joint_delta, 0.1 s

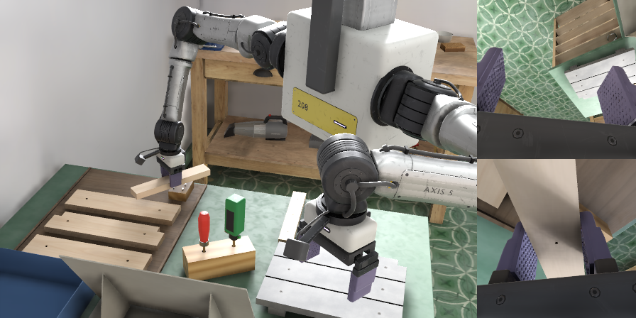R joints -7 88 -61 102 59 -27 35, 176 -558 86, 0 0 -100, -3 -100 0, 43. L joints 108 71 -96 108 99 -98 37, 461 410 521, 0 0 -100, 0 -100 0, 94. Torso joints 541. Base. Camera 979 855 1088, -53 -69 -50, -80 60 2

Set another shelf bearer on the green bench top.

R480505487553377497537490 B500500500
